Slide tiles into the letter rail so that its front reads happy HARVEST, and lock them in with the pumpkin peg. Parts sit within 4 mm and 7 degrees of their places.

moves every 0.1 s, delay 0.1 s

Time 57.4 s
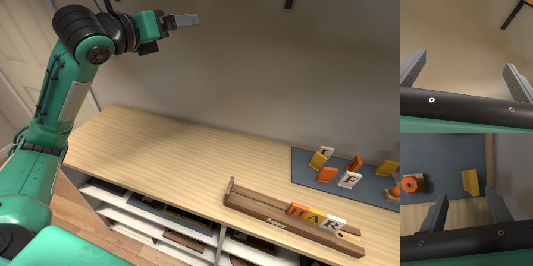C541 R680621349477593527526479594053e655569249 L492524377566507575573468439110e396591336

R497517503
R495521505
R495521505501500500500
R495518504
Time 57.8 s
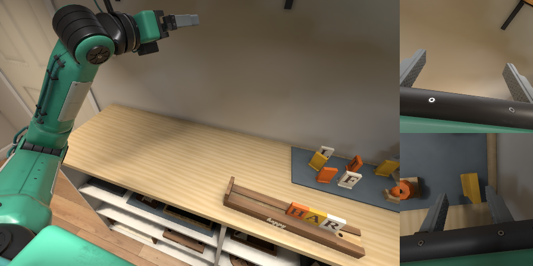C541 R679629351477593527526479594053e654572251 L492524377566507575573468439110e396591336

R495515503
R495511503
R497509502
R498505500
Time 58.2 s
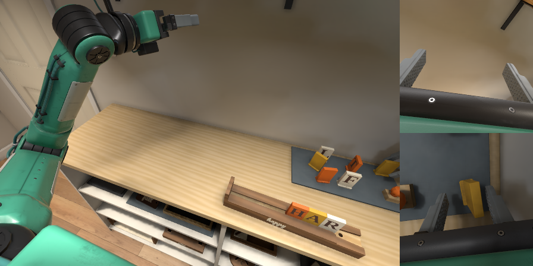C541 R677635353476593527526479594053e652575253 L492524377566507575573468439110e396591336

hold
hold
R499498499500500500460
R499498499500500500460
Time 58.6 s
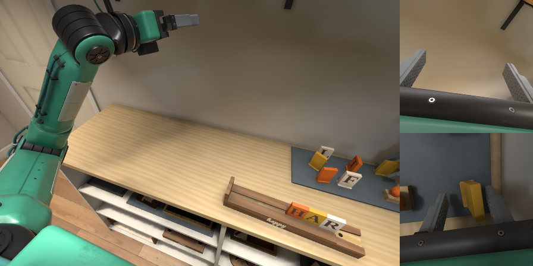C541 R677636353477593527526479594053e652576253 L492524377566507575573468439110e396591336

R499499499500500500460
R499499499500500499474
hold
R500499499500500500500
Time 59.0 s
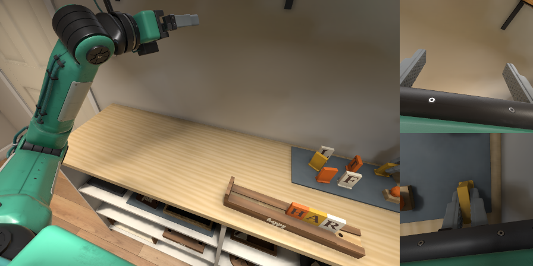C541 R677636353477593527526479594011e652576253 L492524377566507575573468439110e396591336

hold
R499499499
hold
hold
